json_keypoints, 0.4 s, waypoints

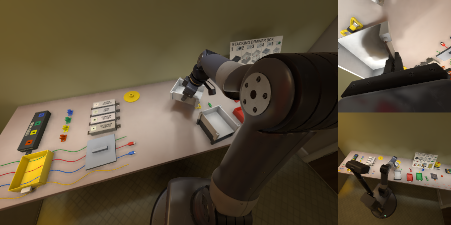R 493 131 161, 11 33 -94, -95 32 0, 4. Base. Camera 17 161 613, 64 6 -77, 9 -100 0
{"arm": {"points": [480.3, 91.6, 273.9, 505.1, 127.1, 161.3, 481.8, 134.8, 161.3]}, "base": [0.0, 0.0, 0.000]}

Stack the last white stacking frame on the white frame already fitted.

{"arm": {"points": [417.3, 26.7, 296.0, 452.9, 49.1, 183.1, 438.4, 62.9, 183.1]}, "base": [0.1, -0.2, 0.000]}
